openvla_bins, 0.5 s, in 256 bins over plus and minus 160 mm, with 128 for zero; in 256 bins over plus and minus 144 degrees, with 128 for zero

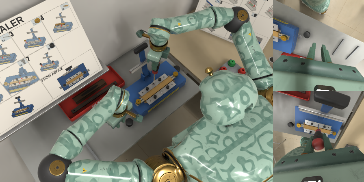R 82 -113 1055, 0 49 87, 39 -80 45, 29. L -68 128 1021, -1 49 87, -65 66 -38, 19. Base. Camera 1096, 1 -49 -87

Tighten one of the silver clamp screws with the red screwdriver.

129 128 128 128 156 178 1 128 128 128 128 128 128 45 128 128 128
